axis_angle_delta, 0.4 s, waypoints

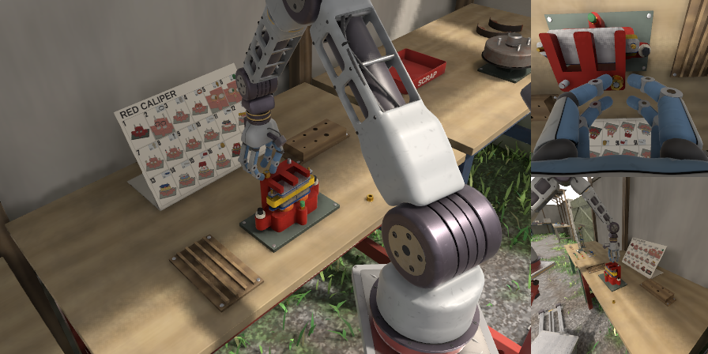R 474 -508 981, 0 0 -100, 75 66 0, 20, tips 19 -17 146, 18 19 146, -18 19 146, -18 -19 147. Base. Camera 420 529 1752, 4 -79 -61, -100 -1 -5

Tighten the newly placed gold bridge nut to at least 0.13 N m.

position: 0.1 -0.7 0.0; rotation: -0.67 -0.73 0.15 0.2; gripper: 2.1; thumb: 0.0 -0.1 0.1; index: 0.0 -0.1 0.0; middle: 0.0 0.0 0.0; ring: 0.0 0.0 0.0
base: 0.0 0.0 0.0
